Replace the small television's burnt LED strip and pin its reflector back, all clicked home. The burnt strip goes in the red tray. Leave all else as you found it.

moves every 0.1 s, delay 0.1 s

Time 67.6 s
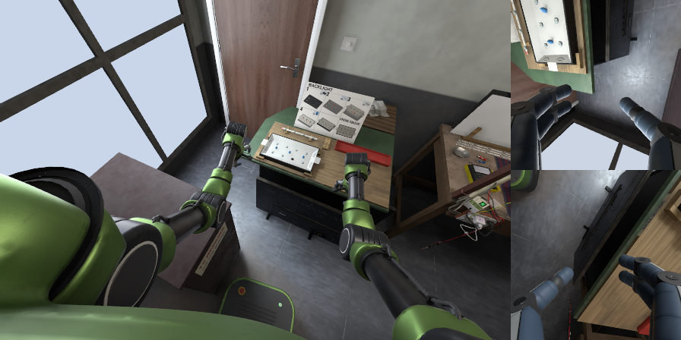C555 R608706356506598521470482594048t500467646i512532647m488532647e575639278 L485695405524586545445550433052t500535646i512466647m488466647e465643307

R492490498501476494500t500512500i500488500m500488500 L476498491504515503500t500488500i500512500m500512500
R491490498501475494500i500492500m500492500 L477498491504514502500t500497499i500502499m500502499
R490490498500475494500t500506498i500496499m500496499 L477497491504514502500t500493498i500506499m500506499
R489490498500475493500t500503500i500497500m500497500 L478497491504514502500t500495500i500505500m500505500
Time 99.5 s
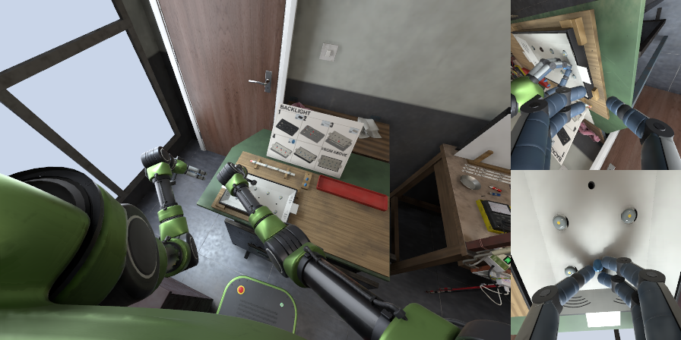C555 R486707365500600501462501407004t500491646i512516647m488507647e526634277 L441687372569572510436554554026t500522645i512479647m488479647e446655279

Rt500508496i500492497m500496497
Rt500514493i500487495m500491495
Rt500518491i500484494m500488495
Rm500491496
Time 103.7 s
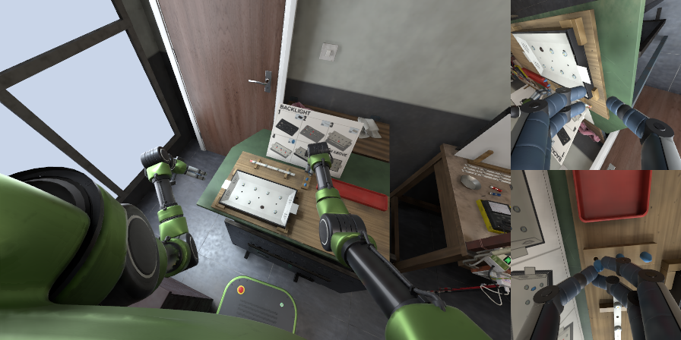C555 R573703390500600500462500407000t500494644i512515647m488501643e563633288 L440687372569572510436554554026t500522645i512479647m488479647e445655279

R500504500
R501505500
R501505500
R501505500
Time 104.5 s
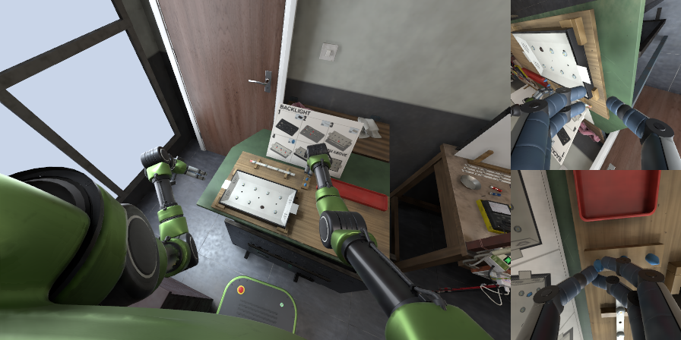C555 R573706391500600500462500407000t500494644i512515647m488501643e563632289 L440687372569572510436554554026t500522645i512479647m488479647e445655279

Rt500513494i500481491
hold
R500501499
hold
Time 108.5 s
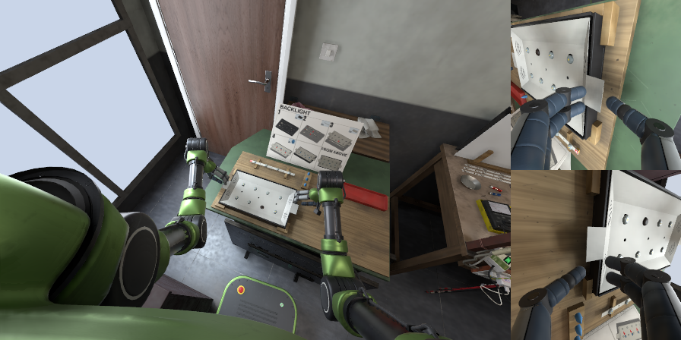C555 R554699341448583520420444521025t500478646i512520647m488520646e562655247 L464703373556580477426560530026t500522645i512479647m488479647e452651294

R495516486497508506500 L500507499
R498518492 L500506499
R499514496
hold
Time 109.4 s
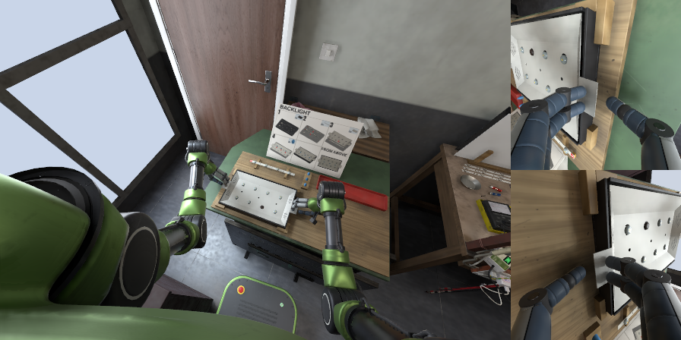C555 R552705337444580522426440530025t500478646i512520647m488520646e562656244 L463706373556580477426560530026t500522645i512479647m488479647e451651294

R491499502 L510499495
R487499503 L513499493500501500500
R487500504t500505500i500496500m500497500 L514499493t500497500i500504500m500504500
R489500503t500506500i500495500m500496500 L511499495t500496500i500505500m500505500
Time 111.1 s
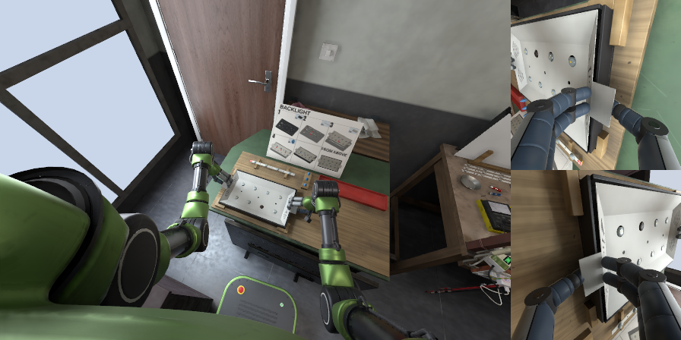C555 R547704339444579524427439530013t500485645i512515646m488516646e561656245 L469704371556580477427561531013t500516644i512486646m488486646e453651292

R505474497 L506474497
R521477490 L521477491
R539484484 L539484483
R555492477 L555491476
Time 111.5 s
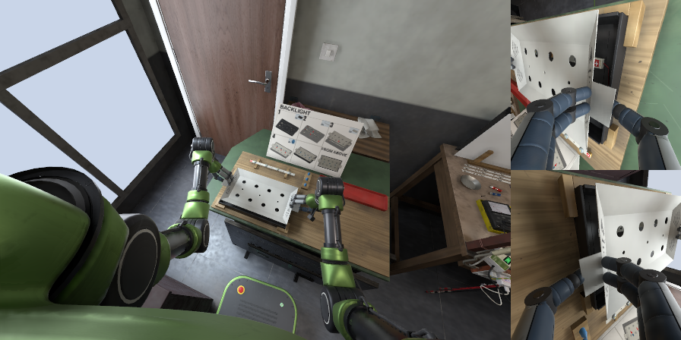C555 R555697336444579524427439530013t500485645i512515646m488516646e562656244 L476697368556580477426560531013t500516644i512486646m488486646e455652290

R564496473 L564495473
R568499471 L568498471
R568499471 L569499471
R568500471 L568499470
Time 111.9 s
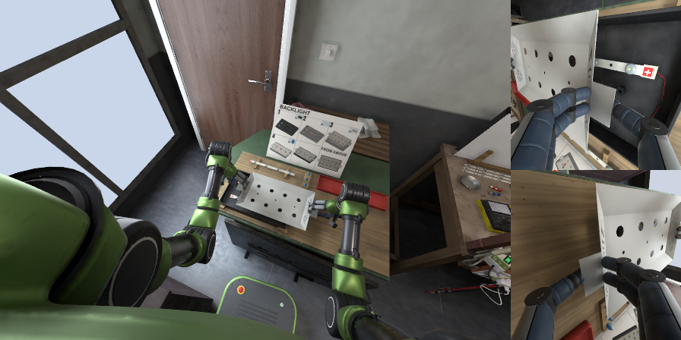C555 R572697329444579524427439530013t500485645i512515646m488515646e564657240 L494697361556580477426560531013t500516644i512486646m488486646e459654284

R568500471 L568499471
R568500471 L569499471
R569500471 L569499471
R569499471 L569499471
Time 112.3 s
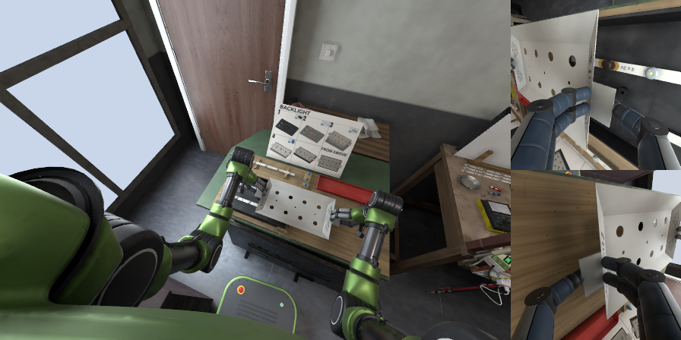C555 R594697320443579524427439530013t500485645i512515646m488515646e568657239 L516697352555580477426560531013t500516644i512486646m488486646e464655281

R569499471 L569499470
R568499471 L568499470
R568500471 L568499470
R568500471 L568499471
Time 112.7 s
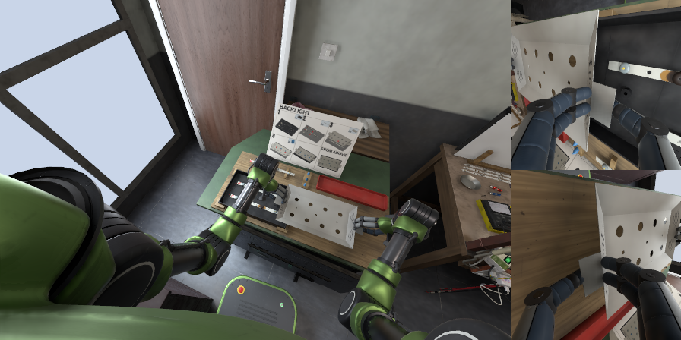C555 R616697311443579524427439530013t500485645i512515646m488515646e575655241 L537697343555580477426560531013t500516644i512486646m488486646e470654280

R569499471 L568500471
R568499471 L568499471
R566501472 L566501472
R555509477 L555509476
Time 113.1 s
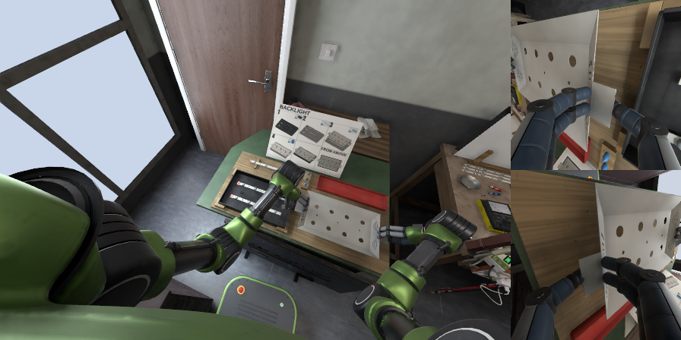C555 R637697302443579524427439530013t500485645i512515646m488515646e586652244 L559697334556580477426560531013t500516644i512486646m488486646e479651282

R542518482 L542518481
R524525489 L524525488
R511526495 L511526494
R503524499 L502523498
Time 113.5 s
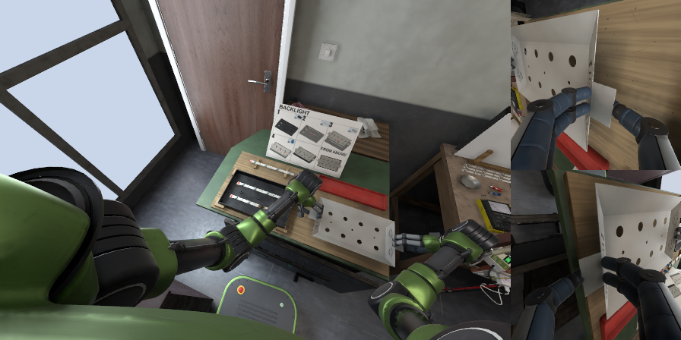C555 R648704297443579524427438530013t500485645i512515646m488515646e592650245 L569704330556580477426560531012t500516644i512486646m488486646e484649283

R500519500 L499518499
R499512500 L499512499
hold
hold
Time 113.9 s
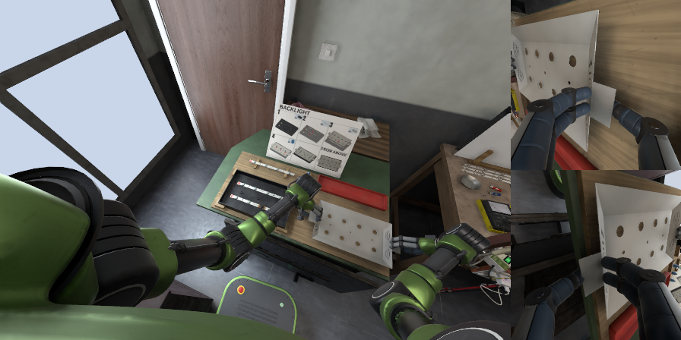C555 R649709297444579524427439530013t500485645i512515646m488515646e593649245 L570709329556580477426560531012t500516644i512486646m488486646e484649282

hold
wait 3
R497499500 L498499500
L497500500
hold
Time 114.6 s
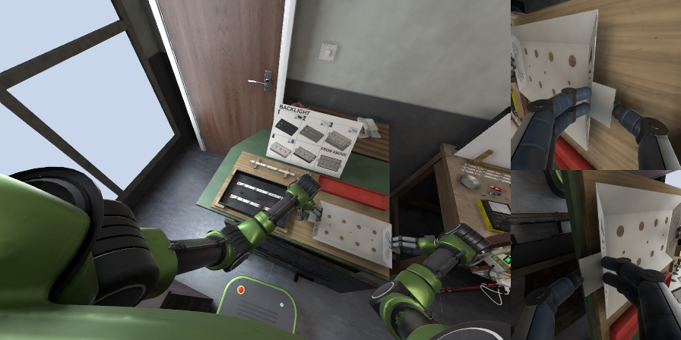C555 R648709297444579524427439530013t500485645i512515646m488515646e592650245 L570709330556580477426560531012t500516644i512486646m488486646e484649283

R498499500
hold
L499499500
hold
Rt500503500m500497499 Li500502500
R499498500t500501500i500499500m500499500 L499498499t500499500i500501500m500501500
R499497500t500499500i500501500m500501500 L499497499t500501500i500499500m500499500
Rt500498499i500502500m500502500 Lt500502500i500498500m500498500
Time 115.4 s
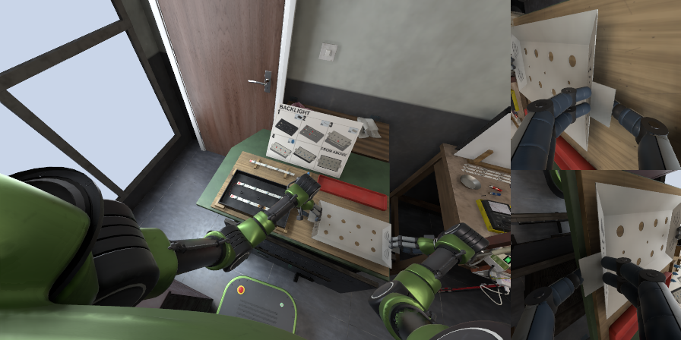C555 R648709298444579524427439530015t500484645i512515646m488516646e592650245 L569709330556580477426560531014t500516645i512486646m488486646e484649283

R499497499i500503500m500503500 Lt500502500m500498500
R503498497i500502500m500502500 L494499501
R508498495m500501500 L489498503
R512496494 L485497505
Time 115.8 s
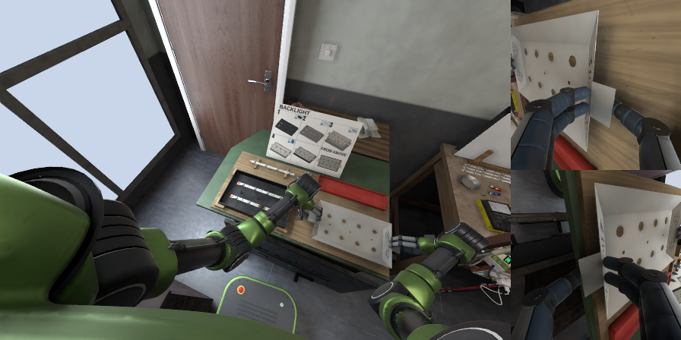C555 R649708297444579524427439530019t500482645i512518646m488518646e593649245 L568708330556580477426560531017t500518645i512484646m488484646e483650282

R513493494 L485494505
R510484495t500498501 L488484504
R506474496i500501500 L491475502
R503469498m500501500 L494470501
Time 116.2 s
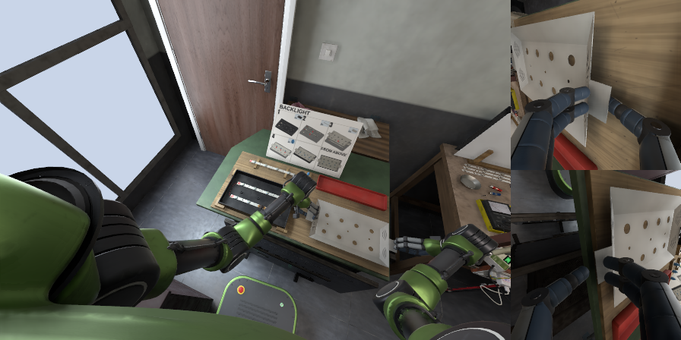C555 R653705296444579524427439530020t500481645i512518646m488518646e595648245 L565705332556580477426560531017t500518645i512484646m488484646e481651282

R501471498t500499500 L496471501
R500479499t500499500 L497480500
L498488500
hold
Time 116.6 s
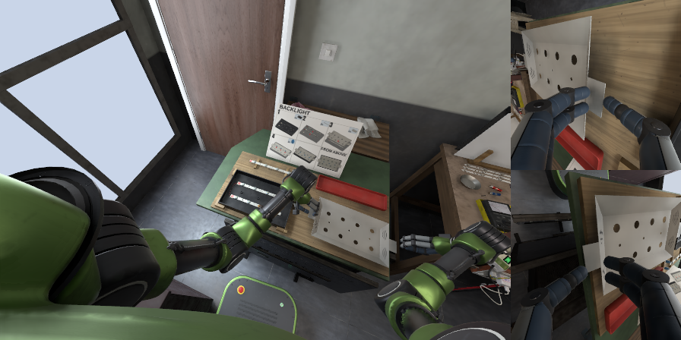C555 R654698295444580524426440530022t500480645i512519646m488519646e596648246 L564698332556580477426560531017t500518645i512484646m488484646e481651282

R499498499 Li500499500m500499500
Lt500501500i500498500m500498500
hold
Li500498500m500498500
Lt500501501
Rt500498501i500502501m500502501
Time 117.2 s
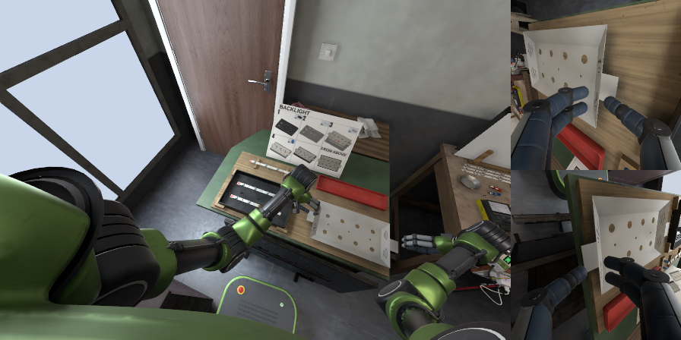C555 R654697295444579524426439530022t500480646i512519647m488519646e596648245 L564697332556580477426560531021t500520646i512481646m488481646e481650282

Rt500486504i500514504m500514504
Rt500470505i500529504m500531505
Rt500454501i500545501m500546501
Rt500463497i500542496m500537497
Rt500474495m500526495
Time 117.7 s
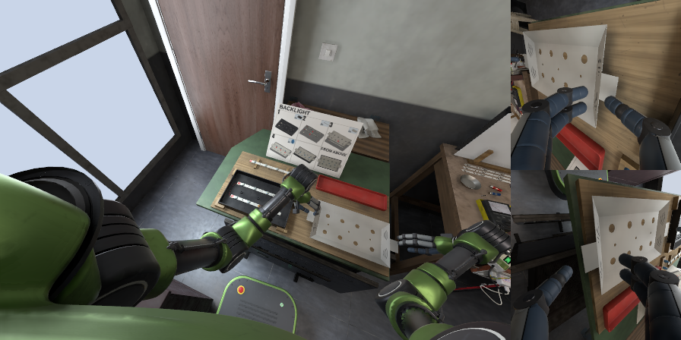C555 R654697295444579524426439530108t500437649i512562650m488562650e596648245 L564697332556580477426560531022t500520646i512481646m488481646e481650282

Rt500488496
hold
hold
R487498503501497498500t500507500i500492500m500493500 L491499503
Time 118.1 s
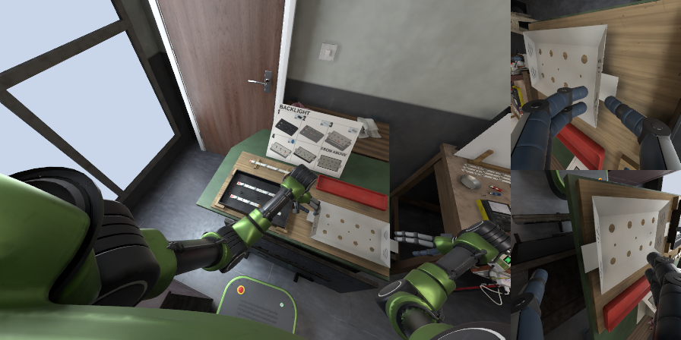C555 R654697295444579524426439530126t500425646i512573646m488573647e596648245 L564697332556580477426560531022t500520646i512481646m488481646e481650282

R474497508502493496500t500512500i500488500m500489500 L481498507
R456495514503488493500t500511500i500488500m500489500 L468497512
R443494518504485490500t500510499i500489499m500490499 L458497516
R434493521505482489500t500511500i500489500m500490500 L450497518
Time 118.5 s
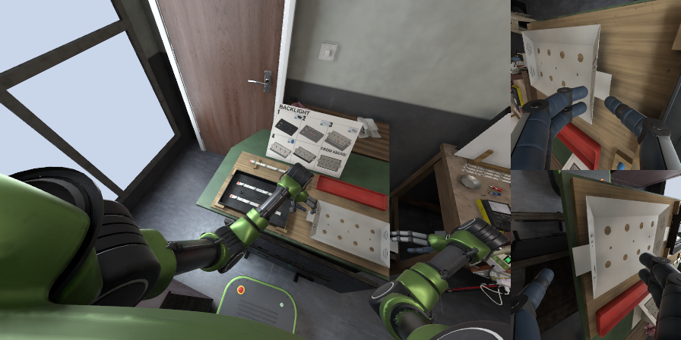C555 R645697298446582521421442523107t500437646i512561647m488562647e587652244 L558697335556580477426560531022t500520646i512481646m488481646e477652282

R431493521506481489500t500511500i500488500m500490500 L447496520
R431493522506481489500t500512500i500487499m500489500 L446496520
R431494522507481489500t500511497i500488494m500489498 L446496521
R431494522506481489500t500511493i500487489m500489494 L446497521
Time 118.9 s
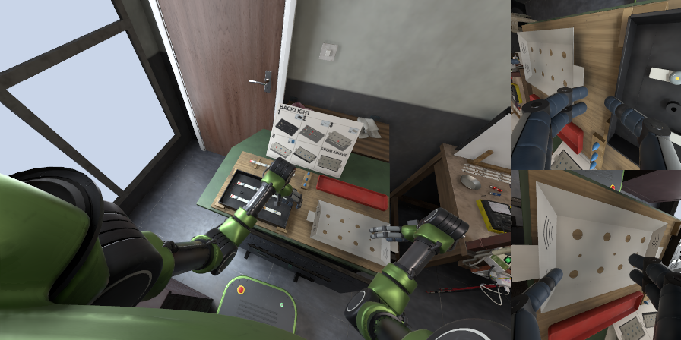C555 R622695306455588515411454500075t500453645i512543645m488547647e573656238 L540696342556580477427561531022t500520646i512481646m488481646e471654281

R430494521506481490500t500513486i500488486m500488488 L446497521
R430495522506481490500t500512487i500489490m500488486 L446496521
R430495521506481490500t500511491i500490495m500489490 L445495520
R431496522505481490500t500510496i500491498m500490495 L445493519501500500500
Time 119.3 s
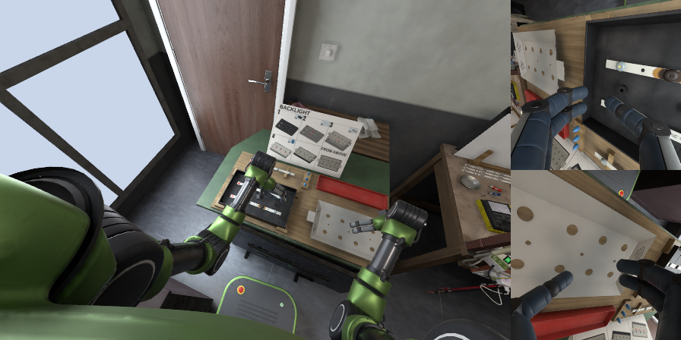C555 R603693313462592512408464481047t500467632i512530632m488532634e563658231 L525695348556580477427561531022t500520646i512481646m488481646e466654281

R431496521505481490500t500509498i500494499m500491498 L445492519502500499500
R431497522504481491500i500494499m500494499 L446490518503500499500
R431497522504481491500t500505500i500495500m500495500 L446489518504500499500
R431498522504481491500t500500501i500499500m500499500 L446487517505500499500
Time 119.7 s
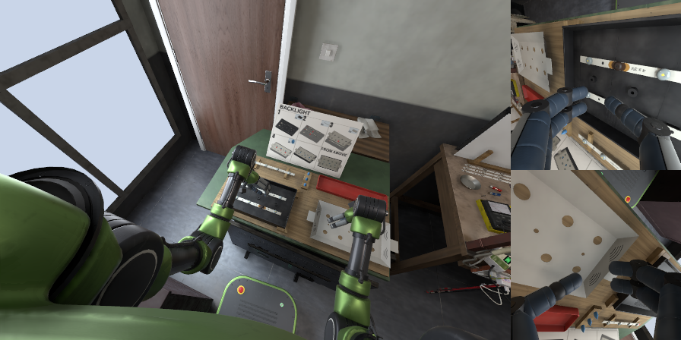C555 R582693320471595509411476461028t500477629i512521630m488523631e560658228 L508692355557579478427561532022t500520646i512481646m488481646e461655281

R430499521504481491500t500502499i500499499m500498499 L447485516506500498500
R430499521503480491500t500503500i500499500m500497500 L447483515507500498500
R430499521502480492500t500502499m500499500 L447481514508500497500
R431500521502480492500t500503499i500497500m500498500 L448479513509500497500
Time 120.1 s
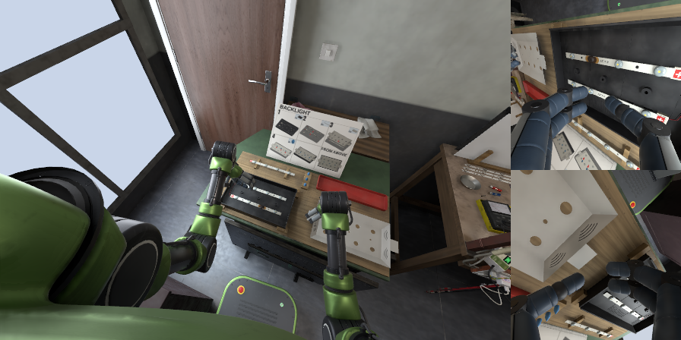C555 R558692328480598506421488440023t500480629i512519630m488520630e559658231 L490687361559579484429560536022t500520646i512481646m488481646e457655281

R431500522502481492500t500499500i500501500m500500501 L448477513510500497500
R431501522502481492500t500502500i500499500m500498500 L449476512510500496500
R431501522501481492500t500500501i500500501m500499500 L448476512510500496500
R431501521501481492500 L448476512510500496500
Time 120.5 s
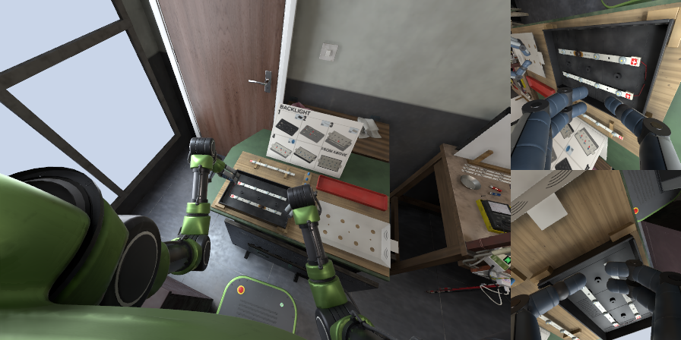C555 R536693335489599504435496424021t500481629i512518630m488519631e555657239 L473680365563577493432559543022t500520646i512481646m488481646e453655281

R431501521501481492500 L448476512510499496500
R432502521501481492500 L449476512510499496500
R434504520501481493500 L450476512510500496500
R445511517501484494500 L451477511510500497500
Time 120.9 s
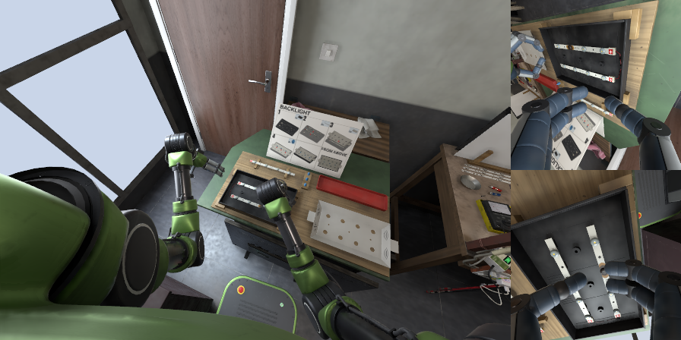C555 R518694342497600503449501414021t500481629i512518631m488519631e547654250 L459673369566575500434558548022t500520646i512481646m488481646e449654283

R458519512501488496500 L455479510509500497500
R475526507501492497500 L463482508508500498500
R488527502 L472486506506500498500
R496520500 L484491503
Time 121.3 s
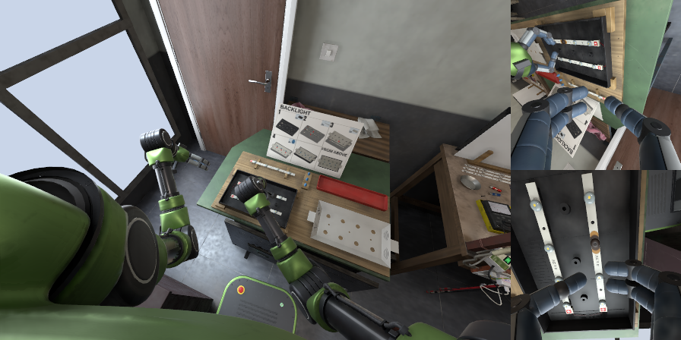C555 R504701346502600503462504408021t500481629i512518631m488519631e542652254 L445666373569572508436555554022t500520646i512481646m488481646e444653286

hold
L498497499
hold
hold
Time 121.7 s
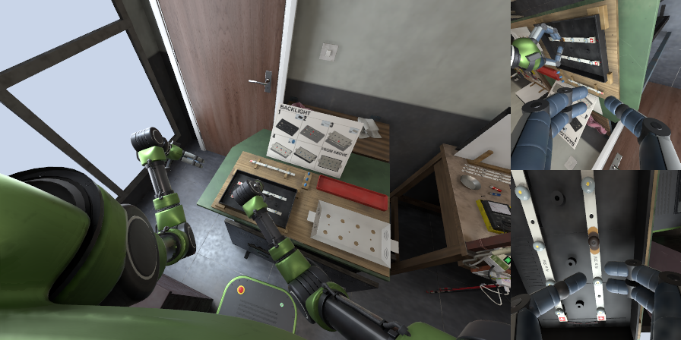C555 R504704346502600504462504407021t500481629i512518631m488519631e542652254 L442665374569572509437555554022t500520646i512481646m488481646e443653287

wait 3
R502499498 L502499498
R503499498
L502499498
hold
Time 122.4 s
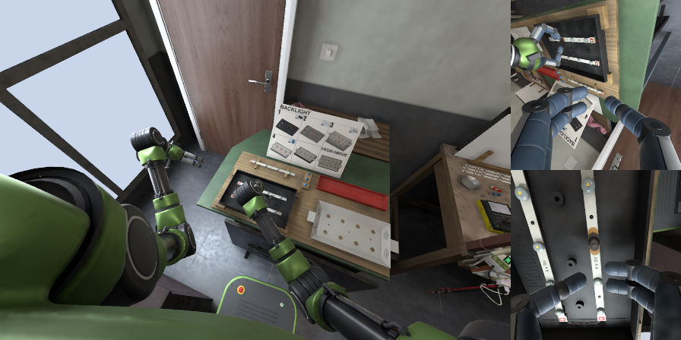C555 R504704346502600504462504407021t500481629i512518631m488519631e542652253 L442665374569572509437555554022t500520646i512481646m488481646e443653286

hold
hold
R500506499
R500513499
R500517498
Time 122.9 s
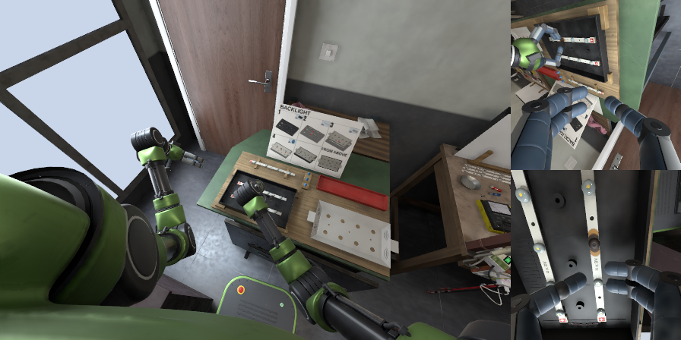C555 R505705346502600504462504407021t500481629i512518631m488519631e542652253 L443665374569572509437555554022t500520646i512481646m488481646e443653286

R500517498
R500514499
R500512499t500504500i500495499m500496500
R500507499t500505500m500495500
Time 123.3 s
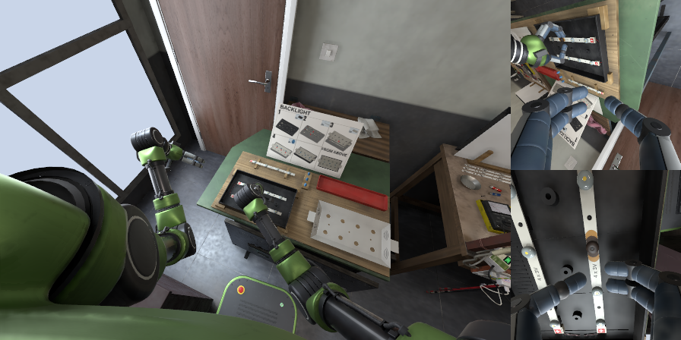C555 R504710346502600504462504407021t500481629i512518631m488519631e542652254 L443665374569572509437555554022t500520646i512481646m488481646e443653286

R501504499t500505500i500495500m500495500
Rt500505500i500495500m500495500
Rt500505500i500495500m500495500
Rt500505500i500495500m500495500
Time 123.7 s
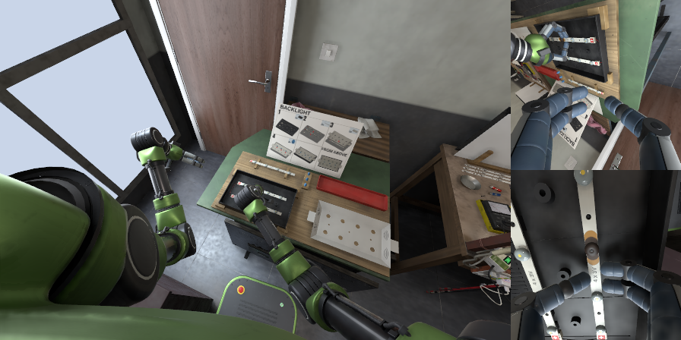C555 R504712346502600504462504407008t500487629i512512631m488512631e542652254 L443665374569572509437555554022t500520646i512481646m488481646e443653286

Rt500505500i500499500m500495500
R500500499t500500499m500499499 L501499499
Rt500503498i500497498m500497498
Rt500505496i500495497m500495497
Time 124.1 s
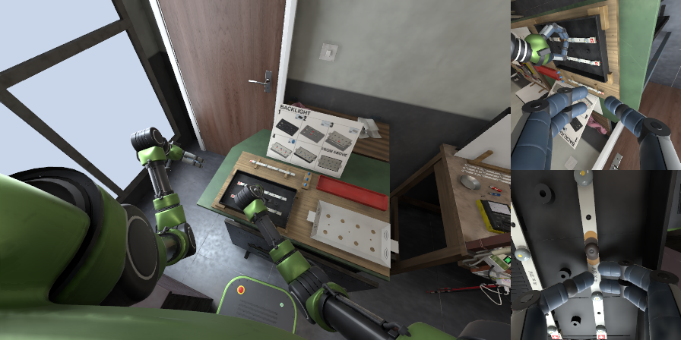C555 R504712346502600504462504407005t500489630i512511631m488511631e542652254 L443665374569572509437555554022t500520646i512481646m488481646e443653287

Rt500507496i500494497m500494497
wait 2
R501496499
R501492499
R501488499
R501484499
